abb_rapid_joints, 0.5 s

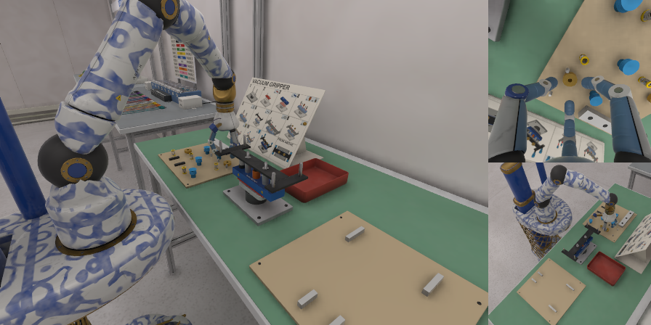R joints -1 31 26 101 -17 52 -60, 492 169 912, 0 -1 -100, -9 100 -1, 44, tips 0 -30 147, 26 15 147, -26 15 147. Torso joints 505. Base. Camera 92 -544 1269, 49 75 -44, 83 -56 -1
MoveAbsJ [-1.4,31.0,26.4,101.2,-17.1,52.1,-59.9], vmax, fine, tool0;
g_MoveTo 43.8;
Set_thumb [0.0,-30.0,146.7];
Set_index [25.7,15.0,146.5];
Set_middle [-26.0,14.8,146.8];
Set_torso [504.8];
Set_base [0.0,0.0,0.0];

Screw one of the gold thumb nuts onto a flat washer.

MoveAbsJ [-2.0,32.7,25.7,102.1,-18.1,49.7,-59.0], vmax, fine, tool0;
g_MoveTo 44.1;
Set_index [25.7,15.5,146.6];
Set_middle [-26.5,14.8,146.3];
Set_base [0.1,0.0,0.0];
